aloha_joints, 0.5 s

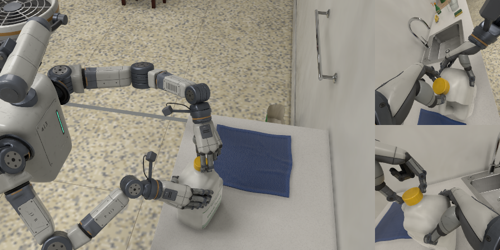R joints 38 29 -48 106 15 -54 99, 548 -2 196, 33 72 -61, 92 -38 6, 96, tips 15 -16 120, 21 110 122, 4 109 124, -13 109 120, -28 102 104. L joints 86 24 -69 63 93 -72 -25, 566 46 268, 0 0 -100, -49 87 0, 42, tips 15 -19 124, 24 -77 126, 6 -75 125, -10 -40 66, -22 -39 60. Torso joints 720. Camera 680 -749 1234, -14 69 -71, 98 20 0
[1.499, 0.422, -1.203, 1.094, 1.625, -1.251, -0.440, 0.44, 0.015, -0.019, 0.124, 0.024, -0.077, 0.126, 0.006, -0.075, 0.125, -0.010, -0.040, 0.066, -0.022, -0.039, 0.060, 0.669, 0.508, -0.842, 1.854, 0.261, -0.939, 1.724, 1.00, 0.015, -0.016, 0.120, 0.021, 0.110, 0.122, 0.004, 0.109, 0.124, -0.013, 0.109, 0.120, -0.028, 0.102, 0.104, 0.720]

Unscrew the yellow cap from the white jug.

[1.483, 0.430, -1.207, 1.109, 1.613, -1.237, -0.429, 0.25, 0.018, -0.050, 0.116, 0.022, -0.057, 0.121, 0.006, -0.061, 0.121, -0.010, -0.040, 0.060, -0.020, -0.039, 0.054, 0.671, 0.505, -0.846, 1.852, 0.270, -0.937, 1.720, 1.00, 0.015, -0.018, 0.120, 0.021, 0.112, 0.121, 0.003, 0.114, 0.121, -0.013, 0.112, 0.118, -0.028, 0.109, 0.099, 0.720]
